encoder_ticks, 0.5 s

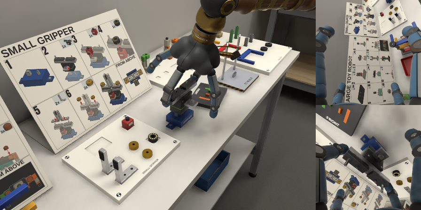R joints 47 74 -92 113 59 -85 -29, 702 -154 957, 30 4 -95, -9 100 1, 125, tips 0 -74 179, 115 0 177, 1 71 179, -115 0 177. L joints 80 55 -50 98 102 -89 33, 659 499 1186, 51 -70 -50, -86 -48 -19, 195, tips 0 110 179, 110 0 179, 0 -110 179, -110 0 179. Torso joints 355. Camera 296 391 1387, 55 -60 -58, -75 -67 -1
2580,2892,1001,3331,2723,1084,1715,125,0,-74,179,115,0,177,1,71,179,-115,0,177,2960,2676,1485,3167,3210,1031,2419,195,0,110,179,110,0,179,0,-110,179,-110,0,179,355

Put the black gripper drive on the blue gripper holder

2578,2890,1002,3327,2721,1082,1721,110,0,-41,172,115,0,177,0,24,167,-115,0,177,2961,2675,1485,3167,3210,1031,2419,195,0,110,179,110,0,179,0,-110,179,-110,0,179,355
